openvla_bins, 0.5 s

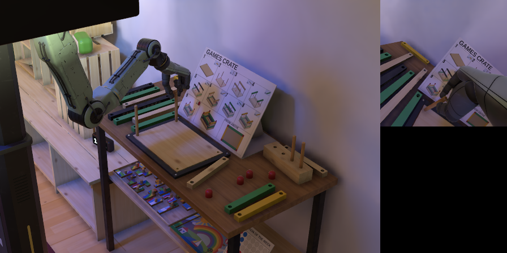R -57 -130 2415, 2 86 50, 81 -31 50, 5, tips 20 38 147, 22 71 151, 8 53 84, -13 50 74. Base. Camera 1289, 0 -85 -52

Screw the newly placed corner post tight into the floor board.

128 128 128 128 128 128 0 124 138 128 133 118 127 128 128 128 128 128 128 128 128 128
